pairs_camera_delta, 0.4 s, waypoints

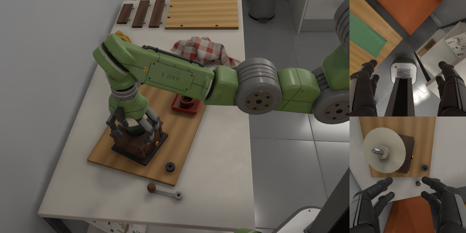R -104 41 834, 6 65 76, 94 21 -26, 61, tips 19 -39 147, 18 38 147, -18 38 147, -18 -39 147. L 125 353 592, 7 65 76, -60 -58 56, 126, tips 18 74 147, 18 -74 147, -18 -74 147, -18 74 147. Base. Camera 832, -7 -65 -76

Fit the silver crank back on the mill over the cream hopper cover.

R: position x=+19 y=+92 z=+0 rotation rx=-0.2 ry=-1.0 rz=-2.0 grip=-24 thumb thumb_x=+0 thumb_y=+11 thumb_z=+0 index index_x=+0 index_y=-13 index_z=+0 middle middle_x=+0 middle_y=-13 middle_z=+0 ring ring_x=+0 ring_y=+13 ring_z=+0 | L: position x=-1 y=-1 z=+0 rotation rx=+0.0 ry=-0.1 rz=+0.1 | base forward=+0 left=+0 turn_left=+0.0
